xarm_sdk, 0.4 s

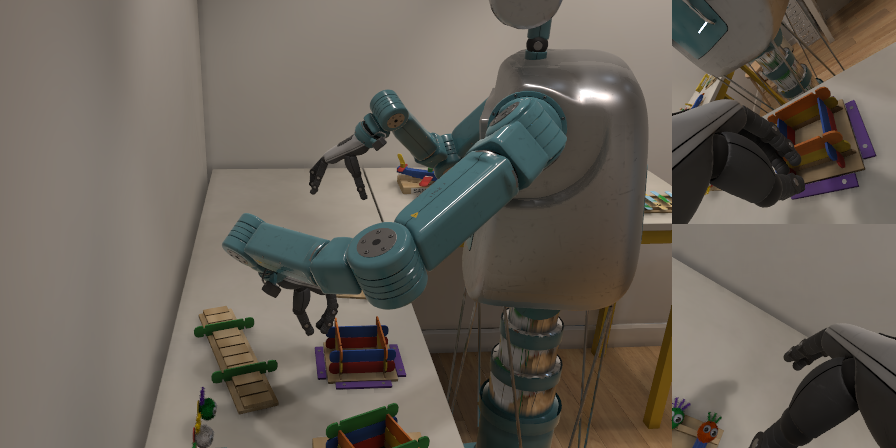R 457 -122 952, 0 0 -100, 100 0 0, 96, tips 15 -12 123, 21 106 124, 4 106 125. L 378 282 848, -5 -4 -100, 70 71 -6, 8, tips 15 -35 124, 24 -59 125, 6 -59 125. Base. Camera 56 1287 1508, 25 -88 -40, -96 -28 2
right.set_servo_cartesian([456.6, -121.9, 951.7, -180.0, 0.0, 90.0])
right.set_gripper_position(850)
right.move_thumb(15.0, -12.0, 123.1)
right.move_index(21.2, 105.6, 124.3)
right.move_middle(4.0, 106.3, 125.3)
left.set_servo_cartesian([378.2, 281.7, 848.1, -176.5, -0.2, 135.1])
left.set_gripper_position(75)
left.move_thumb(14.8, -35.2, 124.5)
left.move_index(24.1, -58.6, 125.3)
left.move_middle(6.1, -58.6, 125.1)
base.move(0.0, 0.0, 0.0)

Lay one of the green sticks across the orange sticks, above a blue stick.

right.set_servo_cartesian([456.8, -121.9, 951.8, -180.0, 0.0, 90.0])
left.set_servo_cartesian([423.6, 314.7, 839.8, -175.9, 0.0, 175.6])
left.set_gripper_position(76)
left.move_thumb(14.9, -35.3, 124.5)
left.move_index(24.1, -58.2, 125.4)
left.move_middle(6.1, -58.0, 125.1)
